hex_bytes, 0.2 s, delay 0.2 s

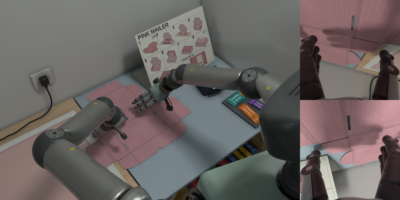R 3 1019 917, -43 86 26, -77 -21 -60, 126, tips 0 -75 145, 23 74 147, 0 74 147, -23 74 147. L -171 1019 782, -15 86 48, -78 20 -60, 126, tips 0 76 145, 23 -74 147, 0 -74 147, -23 -74 147. Base. Camera 1059, 0 74 67, 100 0 0

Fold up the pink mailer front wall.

8367F8840800800800000800800800800800800800800800800800800824814843800800800000800800800800800800800800800800800800800800800
